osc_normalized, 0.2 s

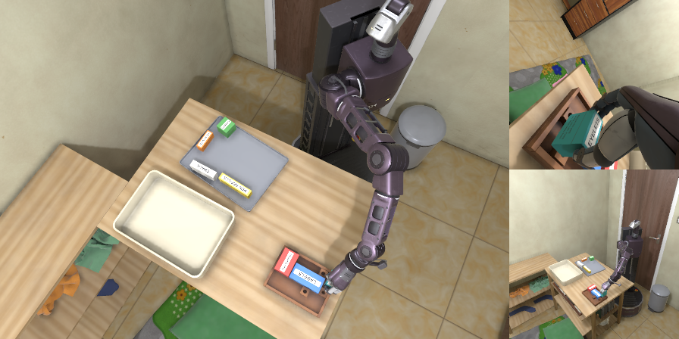R 581 -404 901, -24 -24 -94, 61 -79 5, 49, tips 13 8 104, 20 70 105, 5 70 105, -8 36 47, -18 35 43. Base. Camera 624 -607 2148, -37 9 -92, 39 92 -7

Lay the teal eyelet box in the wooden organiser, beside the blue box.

[-0.003, -0.003, -0.019, 0.000, 0.000, 0.000, 0.15, 0.000, 0.000, 0.000, 0.000, 0.000, 0.000, 0.000, 0.000, 0.000, 0.000, 0.000, 0.000, 0.000, 0.000, 0.000, 0.000, 0.000, 0.000]
